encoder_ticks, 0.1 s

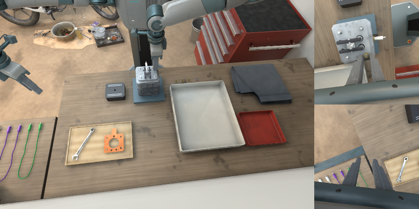R joints 124 67 -113 94 -77 98 -124, 558 -511 227, 0 0 -100, 52 85 0, 33. L joints 120 19 -106 120 -67 72 1, 453 23 185, 0 0 -100, -100 4 0, 18. Torso joints 671. Base. Camera 973 -44 813, -43 7 -90, 12 99 2
3461,2809,759,3115,1175,3158,643,33,3413,2267,840,3409,1282,2869,2055,18,671,0,0,2048

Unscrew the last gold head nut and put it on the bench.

3461,2809,759,3116,1175,3158,643,33,3363,2276,896,3398,1255,2926,1664,18,671,0,0,2048
